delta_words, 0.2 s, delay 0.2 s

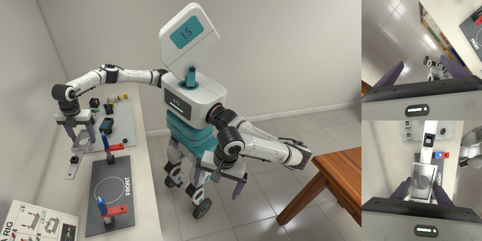R -416 675 597, 0 100 0, 100 0 5, 72. L 151 640 350, 0 100 0, -94 0 34, 128. Base. Camera 989, 3 67 74, 100 -4 0

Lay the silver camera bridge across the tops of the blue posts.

R right 2 up 1 near 1 tipaway 0 close 10 L right 3 tipaway 0 B479498585
